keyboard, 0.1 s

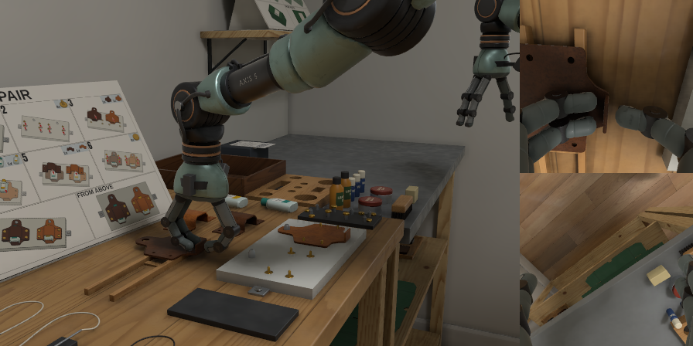R 502 147 1191, 0 100 0, -87 0 -49, 126, tips 0 -75 146, 12 74 147, -12 74 147. L -95 314 819, -3 100 1, 90 4 -43, 15, tips 0 16 129, 12 -16 130, -12 -16 130. Base. Camera 326, 0 22 97, 100 0 0

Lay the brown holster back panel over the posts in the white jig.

L> x7 index 0 2 0 middle 0 2 0
